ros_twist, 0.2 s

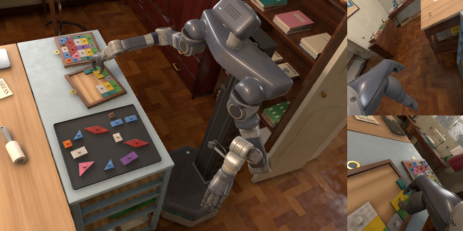R 450 -521 56, 0 0 -100, 51 -86 0, 12, tips 16 28 125, 15 65 126, 7 44 68, -10 40 63, -22 40 56. L 309 419 170, 0 0 -100, -87 -50 0, 96, tips 15 12 123, 21 -106 124, 4 -106 125, -13 -107 122, -28 -104 102. Base. Camera 848 786 1296, -39 -52 -75, -88 46 14

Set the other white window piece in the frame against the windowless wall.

right_twist: {linear: {x: 0.076, y: 0.141, z: 0.063}, angular: {x: 0.00, y: 0.00, z: 0.44}}
right_gripper: {position: 0.012}
right_thumb: {thumb_x: 0.000, thumb_y: 0.000, thumb_z: 0.000}
right_index: {index_x: 0.000, index_y: 0.000, index_z: 0.000}
right_middle: {middle_x: 0.000, middle_y: 0.000, middle_z: 0.008}
right_ring: {ring_x: 0.000, ring_y: 0.000, ring_z: 0.000}
right_little: {little_x: 0.005, little_y: 0.000, little_z: 0.009}
left_twist: {linear: {x: 0.000, y: 0.000, z: 0.000}, angular: {x: 0.00, y: 0.00, z: 0.00}}
left_gripper: {position: 0.096}
left_thumb: {thumb_x: 0.000, thumb_y: 0.000, thumb_z: 0.000}
left_index: {index_x: 0.000, index_y: 0.000, index_z: 0.000}
left_middle: {middle_x: 0.000, middle_y: 0.000, middle_z: 0.000}
left_ring: {ring_x: 0.000, ring_y: 0.000, ring_z: 0.000}
left_little: {little_x: 0.000, little_y: 0.000, little_z: 0.000}
cmd_vel: {linear: {x: 0.000, y: 0.000}, angular: {z: 0.00}}
